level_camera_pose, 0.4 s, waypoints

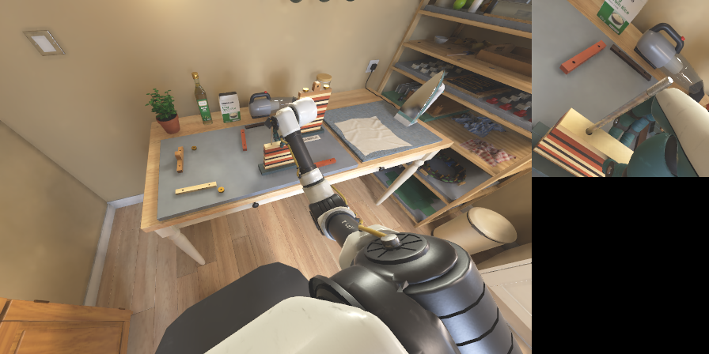R 68 487 585, 2 100 0, -35 0 94, 20, tips 15 30 124, 24 65 125, 6 64 125, -10 43 56, -22 42 51. Base. Head -29 49. Camera 666, 1 78 63, 100 -2 0
R517622396502600500465500594020t500500500i500500500m500500500r500500500l500500500 B500500500 E500500

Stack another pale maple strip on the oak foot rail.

R517622396502600500465500594032t500493500i500505500m500507500r500497505l500498505
